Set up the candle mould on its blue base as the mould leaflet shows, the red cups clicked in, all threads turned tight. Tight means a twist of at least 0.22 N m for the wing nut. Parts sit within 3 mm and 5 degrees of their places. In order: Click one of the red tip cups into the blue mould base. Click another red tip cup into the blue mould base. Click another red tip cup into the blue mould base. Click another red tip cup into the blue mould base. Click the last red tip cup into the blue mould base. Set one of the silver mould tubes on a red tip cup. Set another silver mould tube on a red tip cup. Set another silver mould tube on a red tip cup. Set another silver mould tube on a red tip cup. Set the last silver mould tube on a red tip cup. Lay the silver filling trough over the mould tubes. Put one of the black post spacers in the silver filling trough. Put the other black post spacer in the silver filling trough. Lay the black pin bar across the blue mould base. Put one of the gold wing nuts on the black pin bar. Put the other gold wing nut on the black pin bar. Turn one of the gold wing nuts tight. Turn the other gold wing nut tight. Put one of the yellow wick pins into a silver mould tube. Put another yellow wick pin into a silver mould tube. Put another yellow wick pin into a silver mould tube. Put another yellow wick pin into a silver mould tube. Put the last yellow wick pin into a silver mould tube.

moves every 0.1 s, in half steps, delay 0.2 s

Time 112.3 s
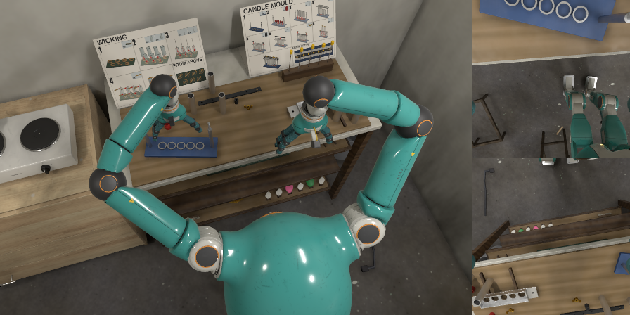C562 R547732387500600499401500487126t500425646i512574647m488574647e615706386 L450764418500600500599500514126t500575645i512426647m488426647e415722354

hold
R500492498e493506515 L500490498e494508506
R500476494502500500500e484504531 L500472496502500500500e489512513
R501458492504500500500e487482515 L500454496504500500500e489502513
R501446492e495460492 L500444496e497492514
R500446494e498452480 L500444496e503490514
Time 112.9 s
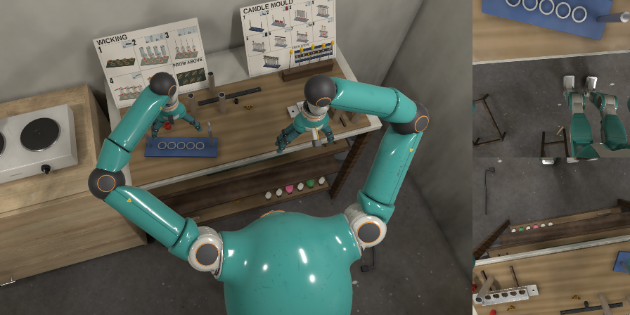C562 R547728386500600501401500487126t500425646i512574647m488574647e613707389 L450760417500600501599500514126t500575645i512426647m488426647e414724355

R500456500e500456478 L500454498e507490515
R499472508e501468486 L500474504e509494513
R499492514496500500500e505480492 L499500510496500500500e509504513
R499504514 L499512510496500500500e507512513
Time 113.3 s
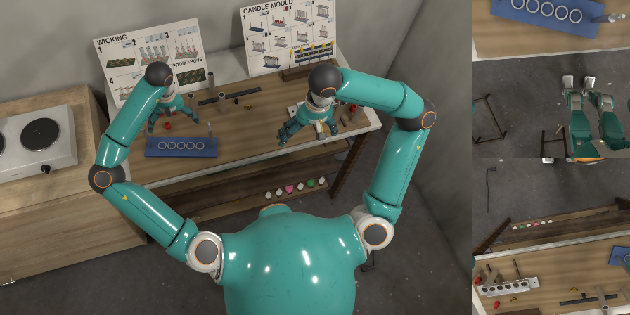C562 R548717385500600501401500487126t500425646i512574647m488574647e612697385 L450748417500600501599500514126t500575645i512426647m488426647e415722358

hold
hold
hold
hold
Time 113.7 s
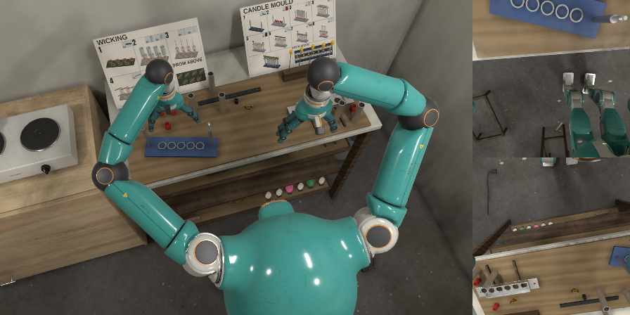C562 R547718387500600499401500487126t500425646i512574647m488574647e613695385 L450750418500600499599500514126t500575645i512426647m488426647e416723360

L500498498 B504500501
B514501504
B527502508
B540503512
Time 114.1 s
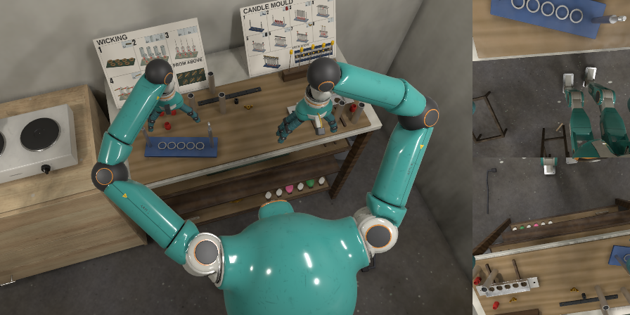C562 R547717387500600500401500487126t500425646i512574647m488574647e613695385 L450749418500600500599500514126t500575645i512426647m488426647e416723360

B550504515
B557505518
B561506519
B561506519
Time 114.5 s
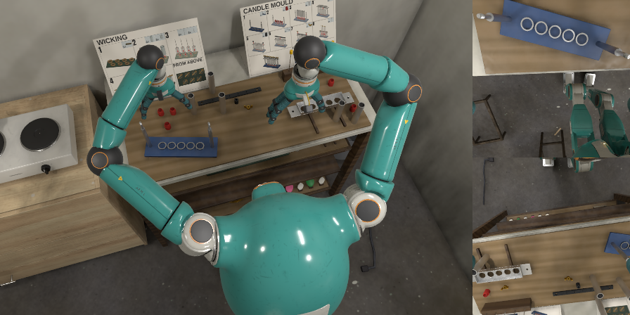C562 R540718406500600500401500483126t500425646i512574647m488574647e607695403 L441750433500600500598500518126t500575645i512426647m488426647e411723372

B558505518
B552504516
B544503513
B532502510
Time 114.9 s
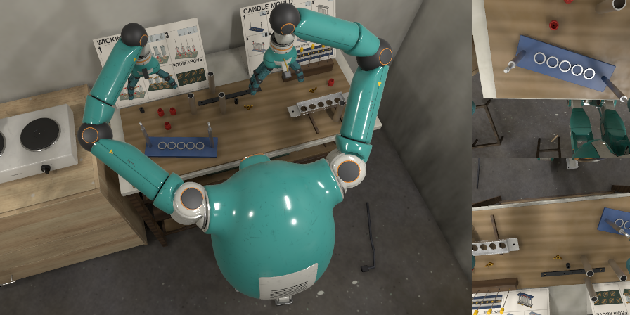C562 R528718432500600499403500477126t500425646i512574647m488574647e595695433 L428750454500600499597500524126t500575645i512426647m488426647e401723390

B519502506
hold
hold
hold
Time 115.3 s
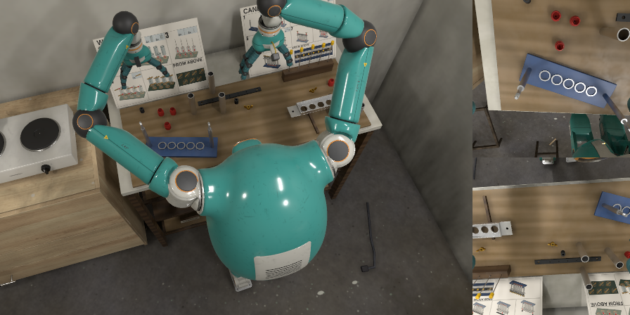C562 R522718445500600499403500475126t500425646i512574647m488574647e588695449 L422750464500600499597500526126t500575645i512426647m488426647e396723401

hold
hold
hold
hold
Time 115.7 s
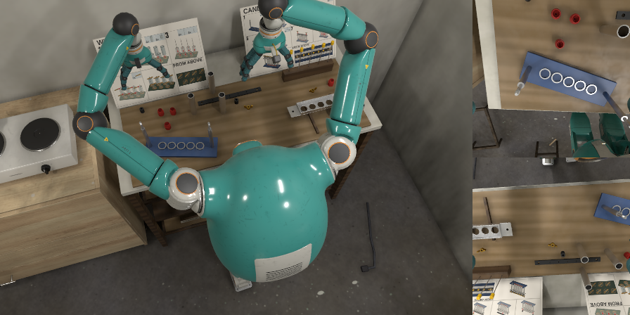C562 R523718443500600500403500475126t500425646i512574647m488574647e588695449 L422749462500600500597500526126t500575645i512426647m488426647e396723400

hold
hold
hold
R510504505t500506500i500494500m500494500e515496493 L493508487e491496483
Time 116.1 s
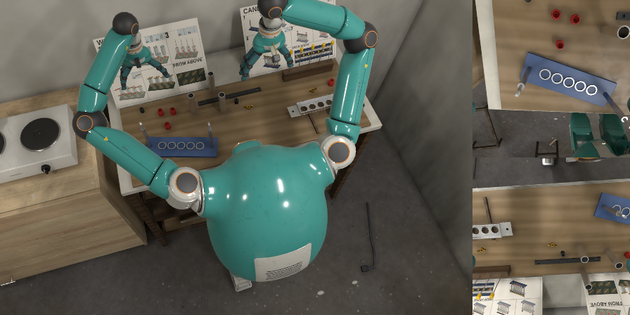C562 R523717443500600500403500475126t500425646i512574647m488574647e588695449 L422749462500600500597500526126t500575645i512426647m488426647e395723401

R523506510500498500500t500512500i500488500m500488500e533494485 L483514467e479490454
R539514513e550496480 L469526437e466490421
R549524516500496500500t500510499i500490499m500490499e557508484 L458538415e460502399
R559536521500496500500t500507500i500489500m500489500e563524495 L451546402e459514386
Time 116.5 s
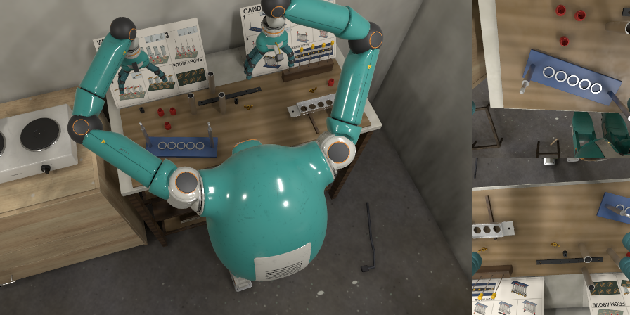C562 R526719445500600500403500474115t500433646i512565647m488565647e592694448 L420752458500600500597500526126t500575645i512426647m488426647e393722396

R564544527500496500500t500506500i500489500m500489500e566536499 L448548398e465518377
R566550527500496500500t500505500i500488500m500488500e567538495 L450544400
R568556527500496500500t500506500i500489500m500489500e565542493 L453544408
R568556525500494498500t500507500i500488500m500488500e565542487 L465532431
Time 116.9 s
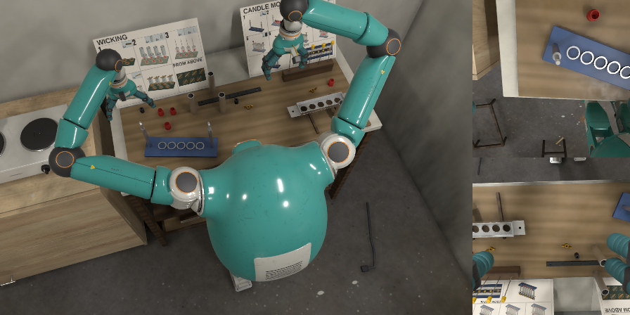C562 R539727450499600500404499471093t500442646i512553647m488553647e605699445 L409762436500600500597500526126t500575645i512426647m488426647e385724372

R566556527t500508500i500488500m500488500 L479518456
R566560529500496500500t500509500i500488500m500488500 L489510481
R566558527500496500500t500509500i500488500m500488500
R566558525500496500500t500509500i500488500m500488500 L500500500
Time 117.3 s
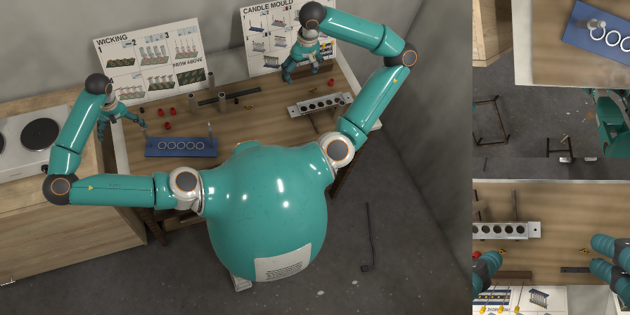C562 R554740456500600499405500468072t500450646i512539647m488539647e620708443 L403768423500600500597500526126t500575645i512426647m488426647e384726353

R566558525502496500500t500509500i500489500m500489500
R566558527502496498500t500511500i500495500m500495500
R566558527500496498500t500512500i500496500m500496500
R566558527500494500500t500512500
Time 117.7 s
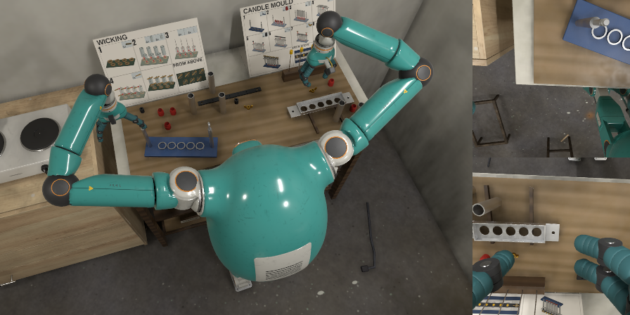C562 R568753461499600500406499465048t500461646i512526647m488526647e633718436 L403768423500600500597500526126t500575645i512426647m488426647e384726352

R566556525t500504499i500495499m500495499
R566556525500496500500t500512496i500488497m500488497
R566558525500496498500t500504499i500498499m500498499
R564558527500496498500t500511497i500494498m500494498
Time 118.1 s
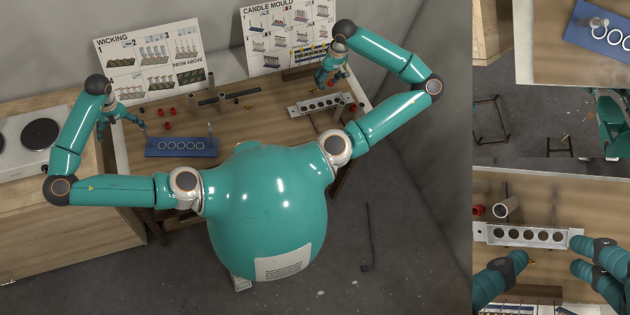C562 R583765467499600500408499461033t500472645i512522646m488522646e642724426 L403768423500600500597500526126t500575645i512426647m488426647e384726352

R564558527500496500500t500498502i500506502m500506502
R566558527502496500500
R566558525502496500500
R564558525500496500500
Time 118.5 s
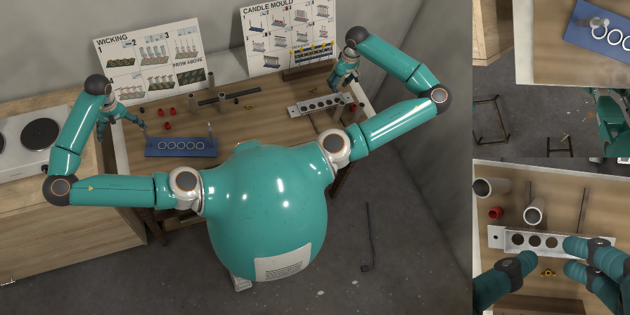C562 R597778473499600499409499458023t500479644i512519646m488519646e646727418 L402768423500600500597500526126t500575645i512426647m488426647e384726352

R564560527500496498500
R562562525502494498500
R556564522
R543564517502498500500
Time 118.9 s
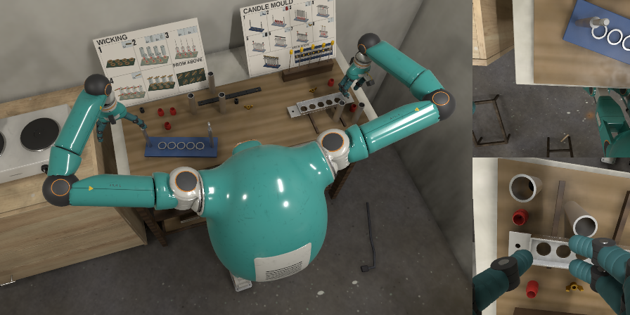C562 R612792479500600499411500455030t500476646i512523647m488523647e648728414 L402768423500600500597500526126t500575645i512426647m488426647e384726352

R529564512500498500500
R519558508
R512548505
R504536502
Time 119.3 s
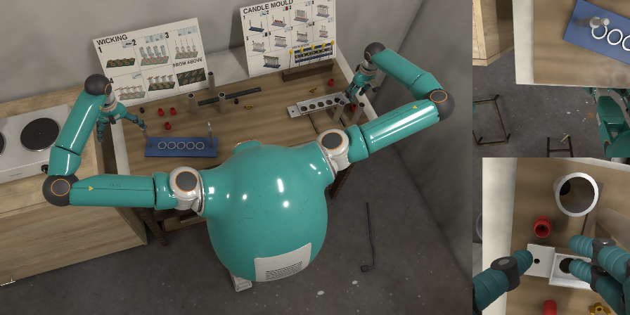C562 R620805482500600499412500453030t500476646i512523647m488523647e648729415 L403768423500600500597500526126t500575645i512426647m488426647e384726352

R500526500
R500514500
hold
hold
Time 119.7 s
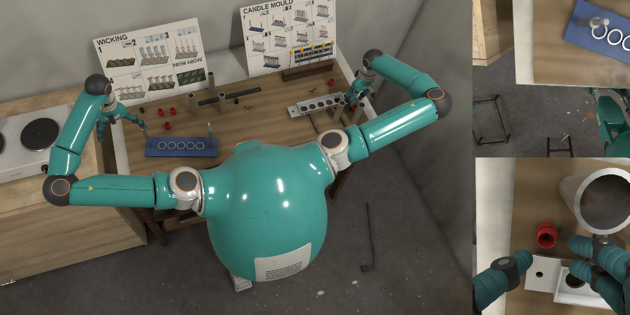C562 R621813482500600500412500453030t500476646i512523647m488523647e648730417 L402768423500600500597500526126t500575645i512426647m488426647e384726352

R504512502
R508526505
R506536504
R504538504
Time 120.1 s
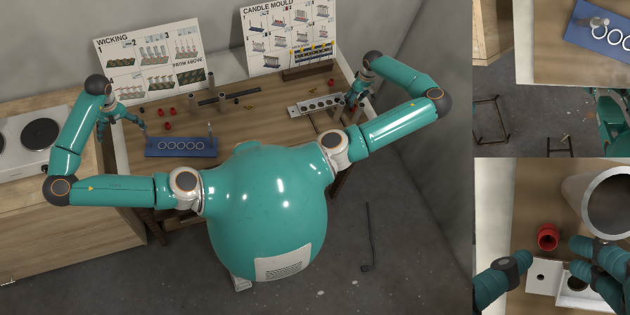C562 R622815483500600500412500453030t500476646i512523647m488523647e648730417 L402768423500600500597500526126t500575645i512426647m488426647e384726352

R502536500
R500528500
R500516500
hold
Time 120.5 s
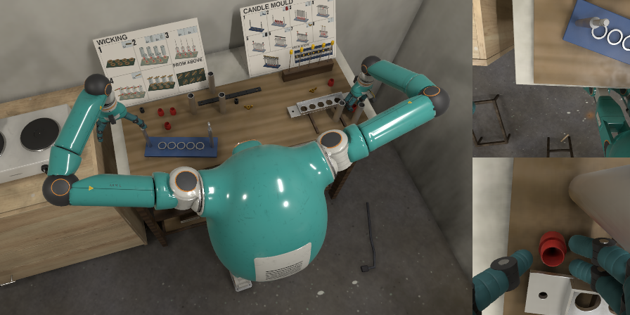C562 R623823483500600500412500453030t500476646i512523647m488523647e648732420 L403768423500600500597500526126t500575645i512426647m488426647e384726352

hold
hold
Rt500505500i500494500m500494500
hold
Rt500505500i500494500m500494500
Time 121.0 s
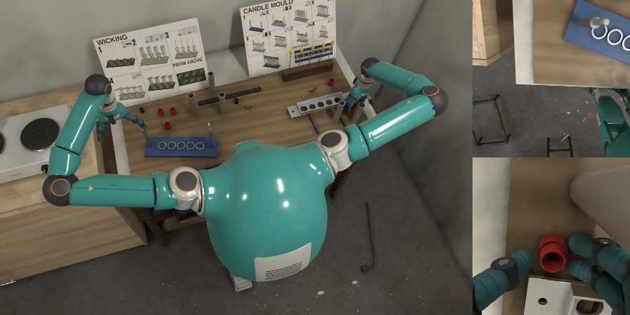C562 R623824483500600500412500453030t500476646i512523647m488523647e647733421 L402768423500600500597500526126t500575645i512426647m488426647e384726352

Rt500505500i500494500m500494500
Rt500505500i500494500m500494500
Rt500501500i500499500m500494500
Rt500502499i500497499m500498499
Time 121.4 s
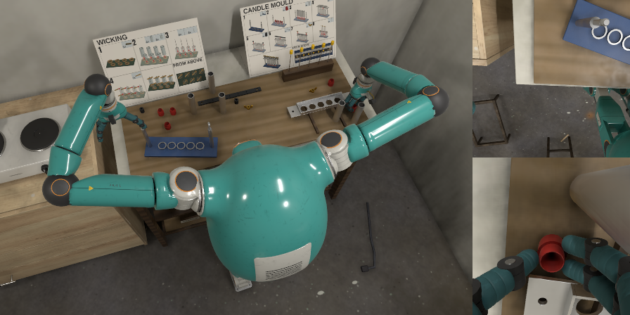C562 R623824483500600500412500453018t500481646i512517647m488516647e647733421 L402768423500600500597500526126t500575645i512426647m488426647e384726352

Rt500507497i500494497m500495497
R500492500m500496498
R500476500i500494498
R500450500t500506498
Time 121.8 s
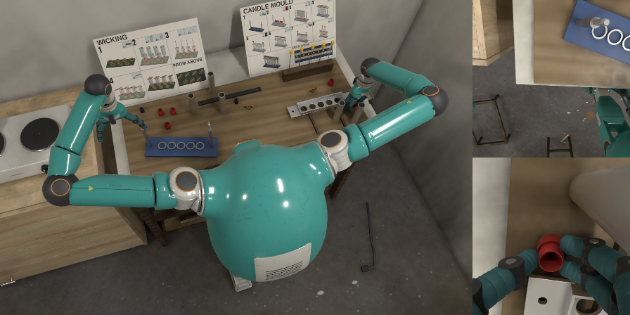C562 R623824483500600500412500453015t500482646i512515647m488513646e647733420 L402768423500600500597500526126t500575645i512426647m488426647e384726352

R498420500t500507498i500495499m500496499
R486398503500498500500i500494498m500495498
R461390507500496500500t500508498i500493498m500494498
R437396511500494500500t500509497i500492497
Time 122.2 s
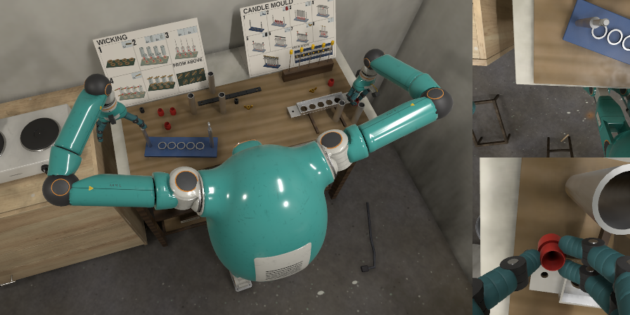C562 R622810483500600500412500453013t500484645i512515647m488513647e648730417 L403768423500600500597500526126t500575645i512426647m488426647e384726352

R415406515498492500500t500510496i500491497m500493497
R396424518498492500500t500511496i500490497m500492497e473496562
R384444517500492500500t500511495i500490496e465490569
R377466514500490500500t500512495i500489496m500491497e454488577
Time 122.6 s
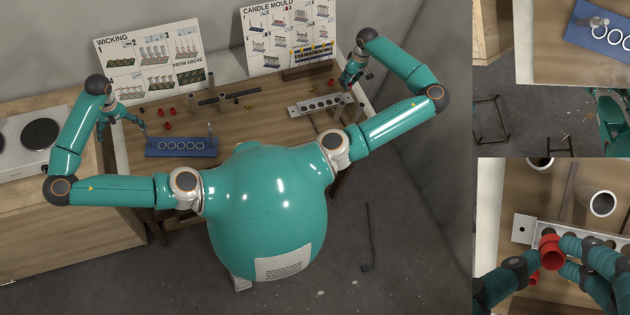C562 R607788486500600500414500449012t500484645i512514647m488512646e646729420 L403768423500600500597500526126t500575645i512426647m488426647e384726352

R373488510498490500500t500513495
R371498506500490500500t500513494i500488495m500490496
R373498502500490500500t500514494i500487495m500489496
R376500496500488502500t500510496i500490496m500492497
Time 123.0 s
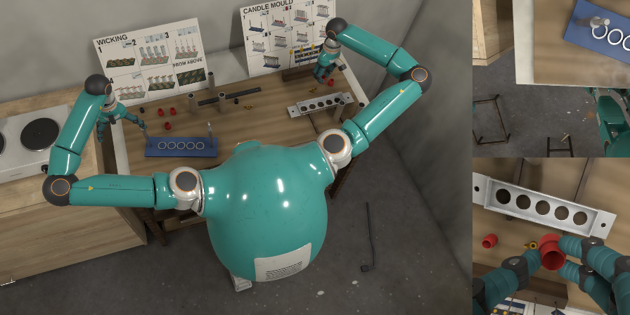C562 R576782489501600500418500442012t500484645i512514647m488512646e634727441 L402768423500600500597500526126t500575645i512426647m488426647e384726352

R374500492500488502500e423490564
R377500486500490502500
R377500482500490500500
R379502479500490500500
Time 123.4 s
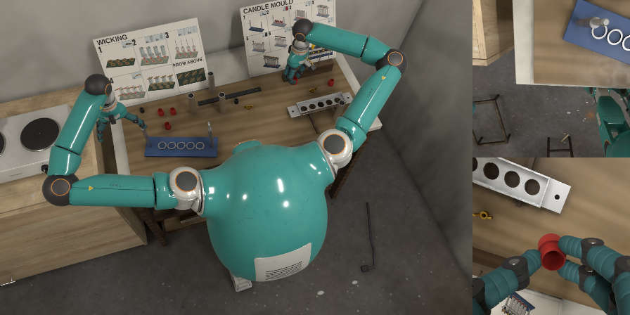C562 R553782488500600500423500436012t500484645i512514647m488512646e621726452 L403768423500600500597500526126t500575645i512426647m488426647e384726352

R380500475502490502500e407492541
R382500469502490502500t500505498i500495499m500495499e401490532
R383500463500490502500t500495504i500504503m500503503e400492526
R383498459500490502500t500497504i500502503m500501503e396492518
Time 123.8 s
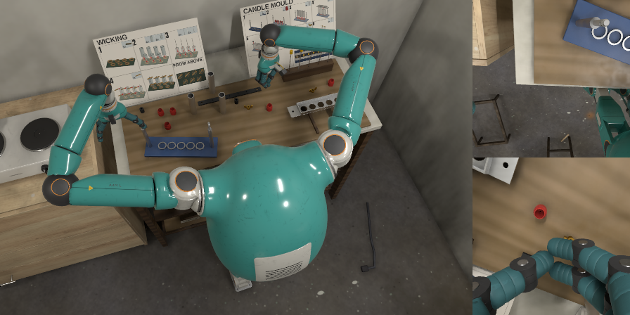C562 R526783482500600500428500431000t500494641i512505643m488505644e601725463 L402768423500600499597500526126t500575645i512426647m488426647e384726352

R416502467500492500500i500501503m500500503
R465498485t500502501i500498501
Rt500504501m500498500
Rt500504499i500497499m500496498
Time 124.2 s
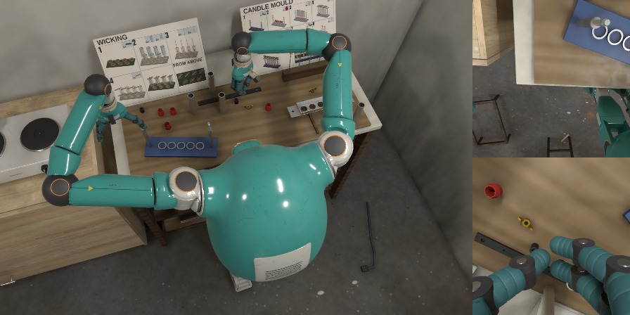C562 R505782475501600500433501426000t500491645i512507647m488506647e580723467 L402768423500600500597500526126t500575645i512426647m488426647e384726352

R500496500500500500500t500502498i500499499m500497498
R498488500500502500500t500494499i500506500m500506499
R506490502500514500500t500485500i500515500m500516500
R521510508500536500500t500483501i500518501m500519501
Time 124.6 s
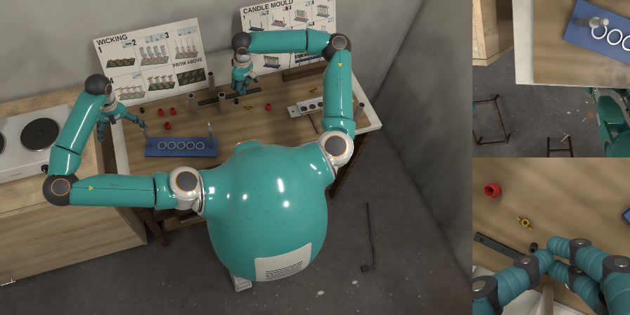C562 R506782475501600500432501426000t500493645i512505646m488504646e580723467 L403768423500600500597500526126t500575645i512426647m488426647e384726352

R537532515500560500500t500487501m500515501
R550548522500584500500e544508497
R558558525500596500500e553510494
R560560525500600502500e553514494
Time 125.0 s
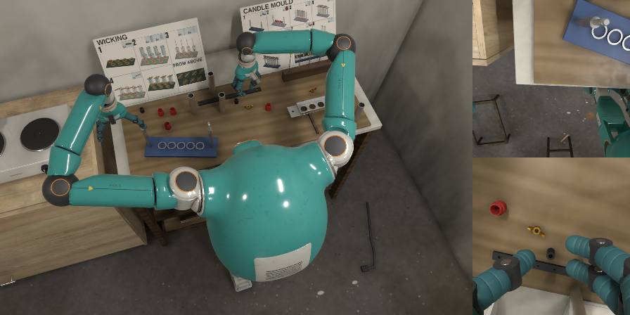C562 R511785477501600500412501453027t500477645i512521647m488521647e584724467 L402768423500600500597500526126t500575645i512426647m488426647e384726352

R560558523500600502500e551514492
R562562523500600500500e549518492
R556558522502594500500e543518491
R547560518500582500500e530520496
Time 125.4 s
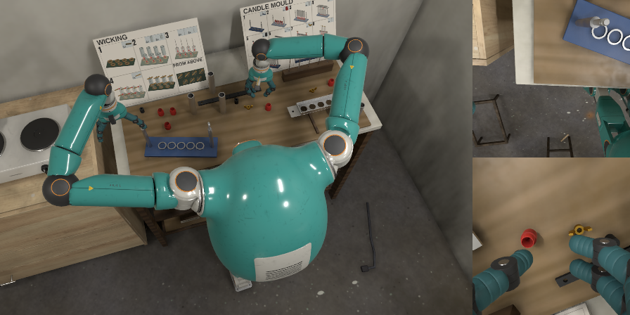C562 R524798482500600500403500526031t500476646i512523647m488523647e595726466 L403768423500600500597500526126t500575645i512426647m488426647e384726352

R533556513500560500500
R515544507500532500500
R504530502
R500516500500502500500
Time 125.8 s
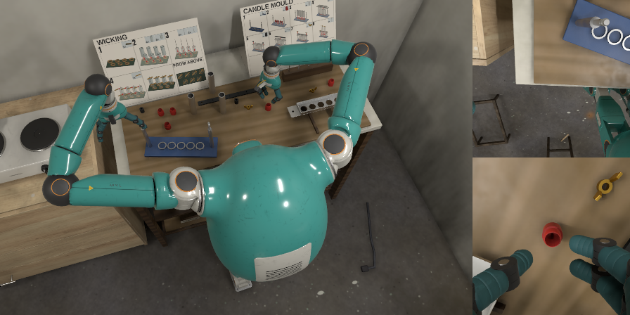C562 R533811486500600500430500572031t500476646i512523647m488523647e602731465 L403768423500600500597500526126t500575645i512426647m488426647e384726352

R500504500
hold
hold
R502512500
R502524502
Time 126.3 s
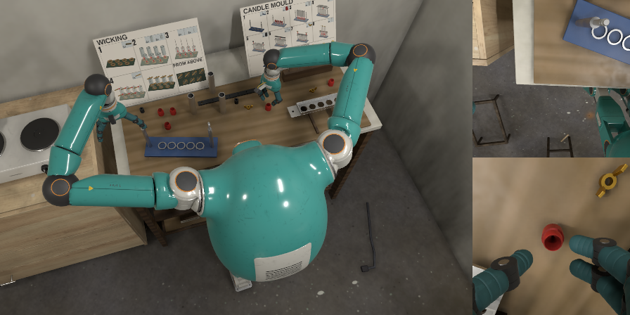C562 R534814486500600500432500573031t500476646i512523647m488523647e602733465 L402768423500600500597500526126t500575645i512426647m488426647e384726352

R502534502
R502536502
R500534500
R500526500
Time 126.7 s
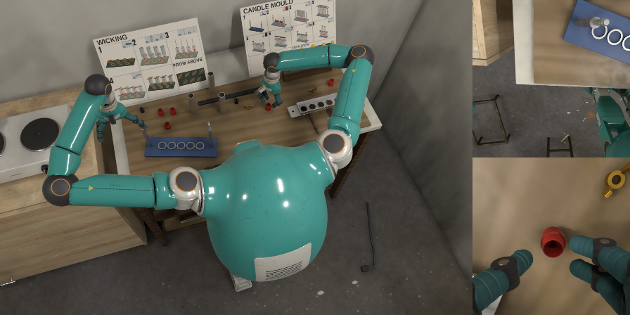C562 R534819486500600500432501573031t500476646i512523647m488523647e601735466 L402768423500600500597500526126t500575645i512426647m488426647e384726352

R500514500
R500506500
hold
hold
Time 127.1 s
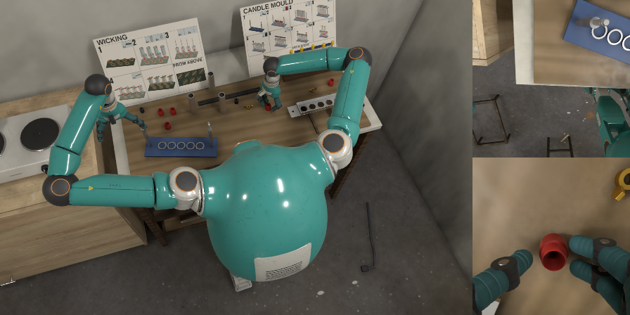C562 R534824486500600500432500573031t500476646i512523647m488523647e601738467 L403768423500600500597500526126t500575645i512426647m488426647e384726352

Rt500504500i500495500m500495500
Rt500505500i500494500
Rt500505500m500495500
Rt500505500i500494500m500494500
Rt500505500i500494500m500494500
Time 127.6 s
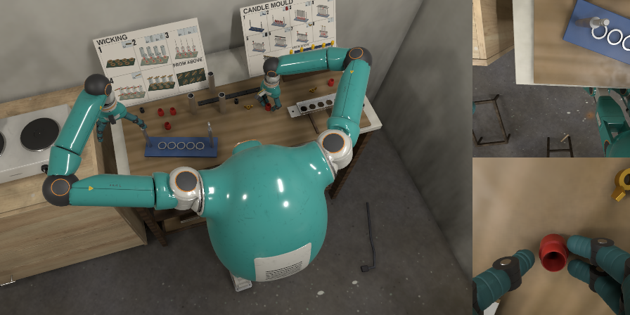C562 R534824486500600500432500573025t500478646i512520647m488520647e601738467 L402768423500600500597500526126t500575645i512426647m488426647e384726352

Rt500505500i500494500m500494500
Rt500500499i500499500m500494500
Rt500505498i500495498m500497499
R500498500t500507497i500494497m500496498
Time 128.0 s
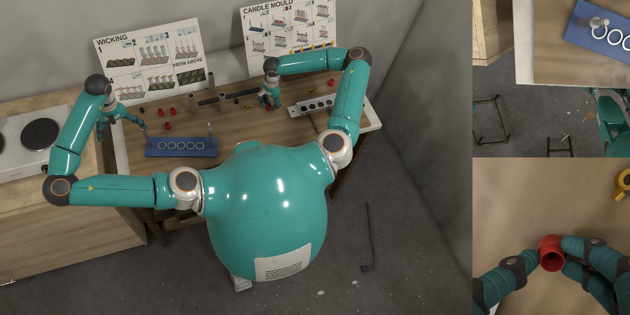C562 R534824486500600500432500573017t500482646i512516648m488515647e601738467 L402768423500600500597500526126t500575645i512426647m488426647e384726352

R498484500t500509498
R488462499t500508498e496474496
R464430495i500495499m500496499
R437406491t500507497i500494498m500495498
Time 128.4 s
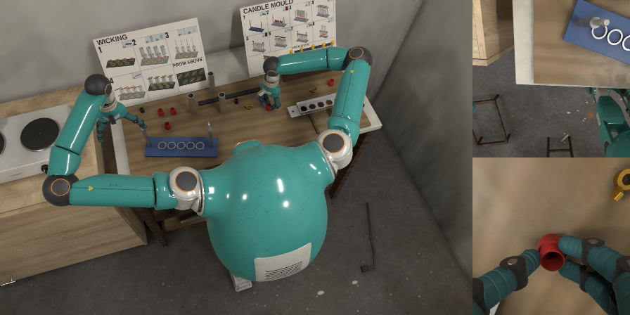C562 R534823486500600500432500573013t500483645i512514647m488513647e601737467 L403768423500600500597500526126t500575645i512426647m488426647e384726352

R413402483t500508497i500492498m500494498
R403404478
R400406472t500509496i500491497m500492497e416452499
R400406468e412450491
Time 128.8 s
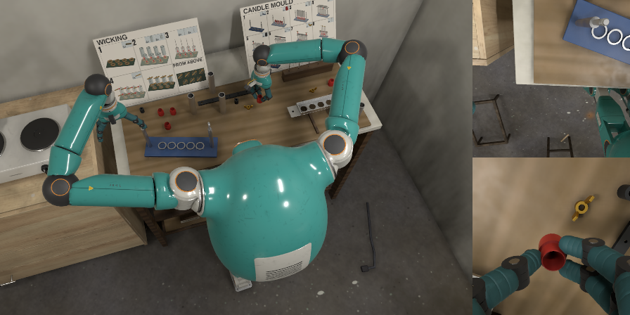C562 R521805484500600500432500573013t500484645i512515647m488513647e592729467 L403768423500600500597500526126t500575645i512426647m488426647e384726352

R401410462t500511495i500490496m500491496e411456487
R399418454e409460481
R396446444e401476480
R389464437e398484474
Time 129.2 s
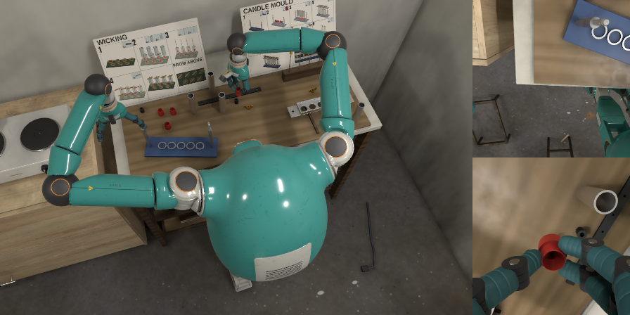C562 R499784478500600500432500573012t500485645i512514647m488513646e573719466 L402768423500600500597500526126t500575645i512426647m488426647e384726352

R391496427t500512496i500489496e396496472
R396520420t500511496i500490496m500492497e400504468
R406548418e408518469
R418568419t500512495e416530471
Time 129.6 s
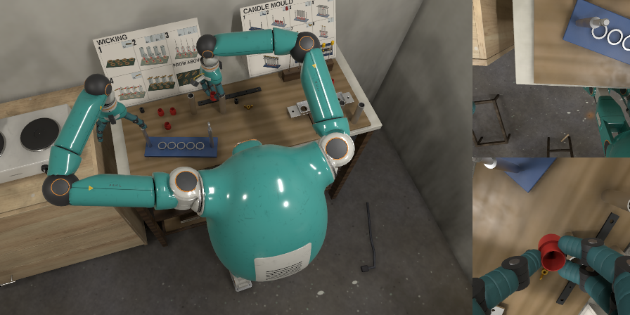C562 R476776464501600500432501573012t500485645i512514647m488513646e550715460 L402768423500600500597500526126t500575645i512426647m488426647e384726352

R431588426t500513494i500488495m500490496e426542476
R445600438t500515494i500487495m500489496e437552481
R465600461e459550489
R485596483t500515494e478548500
